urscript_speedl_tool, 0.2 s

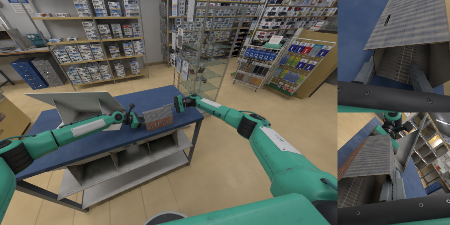R -24 474 592, -97 11 -22, -21 -83 51, 1. L -148 557 538, 71 57 41, 50 0 -87, 60. Camera 1393, 0 66 75, 100 0 0

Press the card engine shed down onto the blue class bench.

speedl(in_tool([-0.004, -0.012, 0.002, 0.00, 0.00, 0.00]), a=5) # right
rq_move(255) # right
speedl(in_tool([0.000, 0.000, 0.000, 0.00, 0.00, 0.00]), a=5) # left
rq_move(116) # left
